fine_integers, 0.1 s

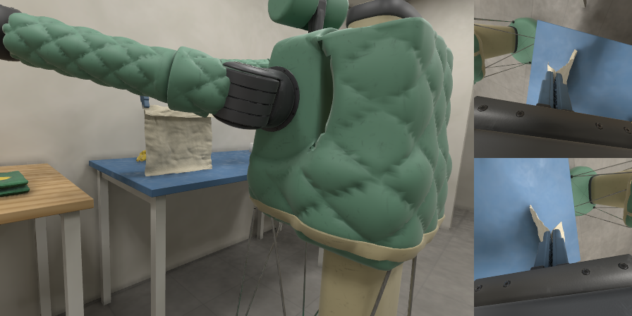R 664 -116 1082, -35 0 -94, -94 0 35, 2. L 655 202 1082, -35 0 -94, 94 1 -35, 2. Base. Camera -346 670 1040, 71 -69 -14, -69 -72 4
66392,-11619,108209,20310,-20249,-3586,226,65483,20170,108169,-20222,-20318,3609,224,0,0,0

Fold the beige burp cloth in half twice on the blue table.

68763,-11594,105885,20313,-20268,-3555,454,67841,20179,105930,-20242,-20332,3586,369,0,-2,0
